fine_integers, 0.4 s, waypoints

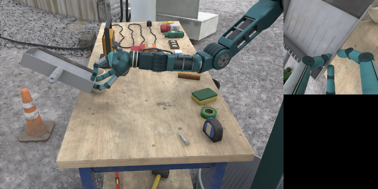R 462 649 158, 60 58 -55, -43 -34 -83, 24, tips 0 -5 151, 23 13 149, -26 15 151. Camera -202 1105 598, 57 -61 -55, -73 -68 -1
46228,64931,15784,-19864,9102,-4337,2406,0,-471,15092,2275,1313,14910,-2599,1501,15095

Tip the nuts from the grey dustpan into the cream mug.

46671,64425,17141,-19451,9553,-3296,2026,0,1505,13696,1462,805,14673,-2007,1130,14892
